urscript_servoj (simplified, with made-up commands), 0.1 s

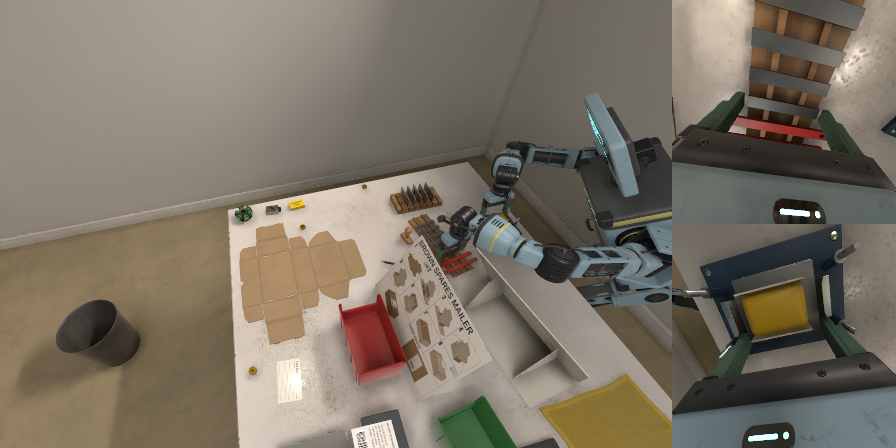R joints 114 18 -71 98 -93 99 140, 491 -17 43, -7 15 -99, 88 48 1, 96. L joints 134 26 -104 62 102 -85 -17, 666 215 28, 0 -1 -100, -79 -62 0, 104. Torso joints 263. Base. Camera 897 1072 1107, 18 -63 -75, -97 -24 -3
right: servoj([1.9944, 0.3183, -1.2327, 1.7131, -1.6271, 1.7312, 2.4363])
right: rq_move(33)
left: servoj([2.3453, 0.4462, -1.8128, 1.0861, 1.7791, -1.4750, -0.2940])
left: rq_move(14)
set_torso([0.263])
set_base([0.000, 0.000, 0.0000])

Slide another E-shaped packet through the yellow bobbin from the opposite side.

right: servoj([1.9918, 0.3167, -1.2304, 1.7126, -1.6254, 1.7258, 2.4369])
right: rq_move(0)
left: servoj([2.3427, 0.4456, -1.8130, 1.0847, 1.7782, -1.4731, -0.2857])
left: rq_move(65)
